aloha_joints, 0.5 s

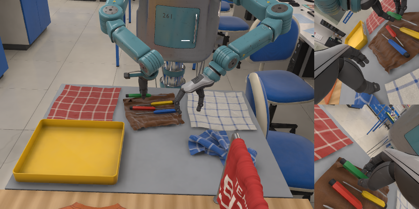R joints 80 6 -92 54 100 -107 -144, 449 -96 49, 0 0 -100, -97 -25 0, 14, tips 16 32 125, 22 61 125, 4 61 126. L joints 90 33 -105 84 95 -30 -25, 567 93 82, 15 0 -99, -37 93 -6, 61, tips 15 -9 124, 21 -85 125, 4 -85 125. Torso joints 309. Base. Camera 1446 62 685, -82 -8 -56, -13 99 5
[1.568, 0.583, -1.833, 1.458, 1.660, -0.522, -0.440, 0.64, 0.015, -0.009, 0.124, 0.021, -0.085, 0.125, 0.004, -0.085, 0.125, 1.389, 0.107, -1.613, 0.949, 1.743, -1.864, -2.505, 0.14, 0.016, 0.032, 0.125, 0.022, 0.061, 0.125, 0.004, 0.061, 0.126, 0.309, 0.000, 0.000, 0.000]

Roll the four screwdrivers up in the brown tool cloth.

[1.568, 0.583, -1.833, 1.458, 1.660, -0.522, -0.441, 0.64, 0.015, -0.009, 0.124, 0.021, -0.085, 0.125, 0.004, -0.085, 0.125, 1.386, 0.078, -1.640, 0.937, 1.696, -1.881, -2.613, 0.00, 0.016, 0.046, 0.121, 0.021, 0.053, 0.123, 0.004, 0.056, 0.124, 0.309, 0.000, 0.000, 0.000]
